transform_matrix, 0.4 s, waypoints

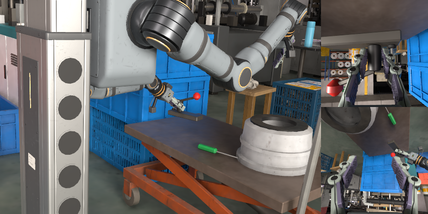R 666 -39 406, 24 54 -80, -92 38 -2, 70. L 644 393 148, 81 6 -58, -9 100 -1, 27. Camera -508 -944 594, 60 76 -25, 79 -61 6
right matrix: -0.297 -0.923 0.244 0.666 -0.747 0.384 0.543 -0.039 -0.595 -0.021 -0.804 0.406; gripper: 0.070
left matrix: -0.577 -0.086 0.812 0.644 -0.059 0.996 0.064 0.393 -0.815 -0.011 -0.579 0.148; gripper: 0.027

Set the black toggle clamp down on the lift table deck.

right matrix: -0.297 -0.923 0.244 0.666 -0.747 0.384 0.543 -0.039 -0.595 -0.021 -0.803 0.407
left matrix: -0.567 -0.234 0.790 0.624 -0.138 0.972 0.189 0.455 -0.812 -0.001 -0.583 0.075; gripper: 0.000
